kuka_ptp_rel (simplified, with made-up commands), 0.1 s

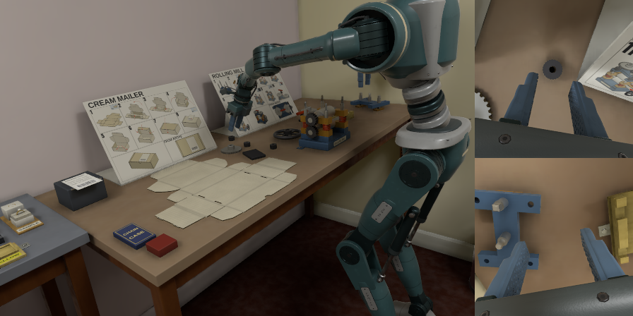R joints 109 84 -119 101 -90 80 18, 389 -471 142, 0 0 -100, 3 100 0, 58. L joints 83 14 -109 52 -103 53 -128, 674 137 62, 41 3 -91, 8 -100 0, 36. Torso joints 420. Base. Camera -399 1211 471, 67 -66 -34, -73 -68 -10

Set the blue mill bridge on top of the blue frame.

R: PTP_REL {A1 -1.05, A2 -0.31, A3 0.27, A4 -4.42, A5 0.95, A6 -0.64, A7 -0.38}
